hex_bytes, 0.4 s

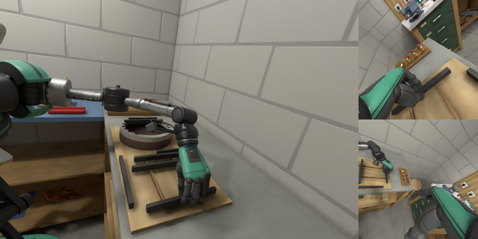R -275 46 217, 0 100 0, 95 0 -30, 96, tips 15 -12 123, 21 106 124, 4 106 125, -13 107 122, -28 104 102. L 65 349 375, 0 100 0, -38 0 92, 8, tips 16 -35 125, 21 -58 126, 4 -58 125, -13 -56 122, -28 -54 109. Camera 1239, 5 33 94, 99 -15 0

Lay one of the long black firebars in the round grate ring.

8008008008008008000008008008008008008008008008008008008008008008007FE822790800800800FFF8047E77FA7FD81F7F27FB80C7F580A80D7FF800800800
